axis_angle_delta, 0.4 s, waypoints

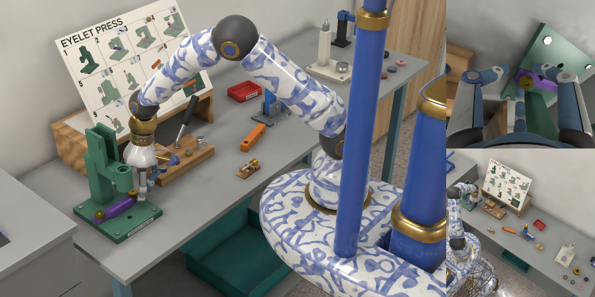R 497 266 37, 3 18 -98, 3 98 18, 44, tips 0 -31 146, 27 15 146, -25 13 146. Base. Camera -543 1037 1033, 57 -60 -56, -74 -68 -2

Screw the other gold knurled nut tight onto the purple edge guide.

position: -1.9 0.5 -0.1; rotation: -0.27 -0.89 -0.38 0.1; gripper: 4.5; thumb: 0.0 0.0 0.0; index: 0.0 0.0 0.0; middle: -0.2 0.2 0.0
base: 0.0 0.0 0.0
